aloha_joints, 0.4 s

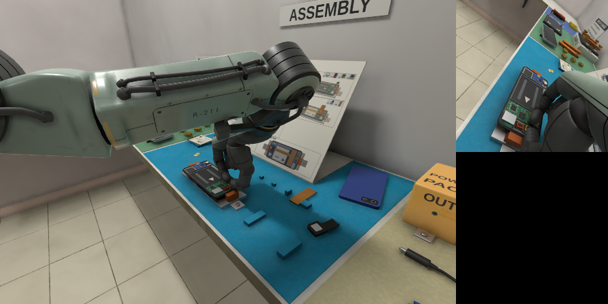R joints -2 14 80 37 -98 -94, 516 134 26, 0 0 -100, -18 98 0, 1, tips 22 42 130, 25 69 131, 8 54 76, -14 52 67. Torso joints 782. Camera 374 -263 301, 29 86 -43, 94 -34 -4
[-0.036, 0.244, 1.398, 0.644, -1.713, -1.643, 0.01, 0.022, 0.042, 0.130, 0.025, 0.069, 0.131, 0.008, 0.054, 0.076, -0.014, 0.052, 0.067, 0.782]

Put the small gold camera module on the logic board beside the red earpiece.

[-0.024, 0.243, 1.418, 0.646, -1.736, -1.640, 0.02, 0.022, 0.041, 0.129, 0.024, 0.071, 0.131, 0.008, 0.053, 0.082, -0.014, 0.050, 0.072, 0.782]
